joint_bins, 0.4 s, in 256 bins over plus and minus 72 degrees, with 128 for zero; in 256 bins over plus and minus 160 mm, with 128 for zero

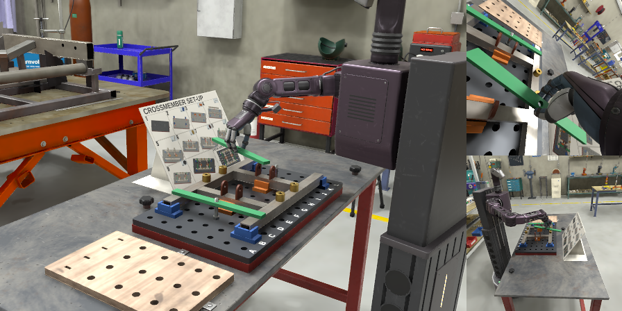R joints 79 37 -87 90 99 -53 -30, 520 -36 138, 0 0 -100, 22 97 0, 19, tips 12 23 104, 20 54 105, 5 55 105, -8 35 47, -18 35 43. Torso joints 693. Base. Camera -490 1053 588, 66 -69 -31, -72 -70 3

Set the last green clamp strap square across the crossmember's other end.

128 127 128 128 128 128 128 13 127 128 127 128 128 128 128 128 128 128 129 127 128 128 128 128 120 71 123
